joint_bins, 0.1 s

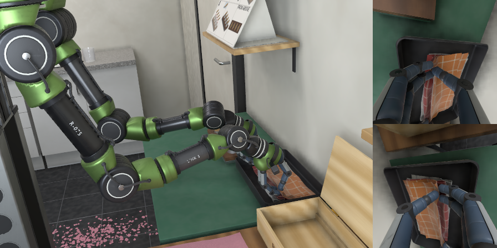R joints -12 16 85 -16 -44 -162, 692 -127 51, 31 -1 -95, -95 2 -31, 0, tips 0 -1 142, 12 15 145, -12 14 145. L joints -17 17 83 -20 -44 -156, 688 79 50, 32 -1 -95, 95 0 32, 0, tips 0 3 144, 12 -11 143, -12 -7 147. Torso joints 627. Base. Camera 281 -1095 695, 14 92 -37, 98 -19 -10

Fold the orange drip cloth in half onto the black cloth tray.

128 129 126 126 130 129 0 128 128 128 128 128 128 128 128 128 128 129 126 128 130 127 0 128 128 128 128 128 128 128 128 128 128 128 128 128
